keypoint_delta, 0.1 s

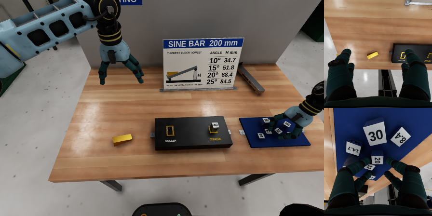R 499 576 301, -30 94 -17, 50 0 -86, 31, tips 18 -23 131, 19 23 131, -19 23 131, -19 -23 131. L -141 352 398, 0 100 0, 100 0 5, 112, tips 19 66 131, 19 -66 131, -19 -66 131, -19 66 131. Base. Camera 1515, 0 80 60, 100 0 0

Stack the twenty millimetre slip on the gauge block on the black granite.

R500504500501501501501501501t500500500i500500500m500499500r500500500 L500500500 B500500500
